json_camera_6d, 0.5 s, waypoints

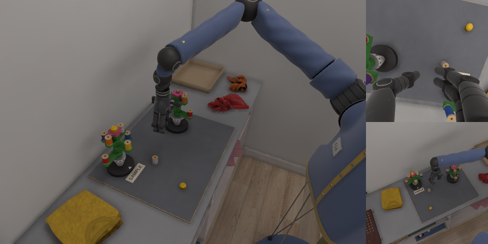R -94 18 1219, -4 77 64, -31 60 -74, 32, tips 0 -28 176, 15 26 178, -15 26 178. Base. Camera 987, 4 -76 -65
{"arm": {"position": [-0.094, 0.018, 1.219], "rotation": [0.948, 0.233, -0.215, -0.314, 0.596, -0.739], "gripper": 0.032, "thumb": [0.000, -0.028, 0.176], "index": [0.015, 0.026, 0.178], "middle": [-0.015, 0.026, 0.178]}, "base": [0.000, 0.000, 0.000]}

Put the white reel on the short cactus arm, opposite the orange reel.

{"arm": {"position": [-0.131, 0.145, 1.227], "rotation": [0.949, 0.232, -0.216, -0.314, 0.596, -0.739], "gripper": 0.032, "thumb": [0.000, -0.027, 0.176], "index": [0.015, 0.026, 0.178], "middle": [-0.015, 0.026, 0.178]}, "base": [0.000, 0.000, 0.000]}
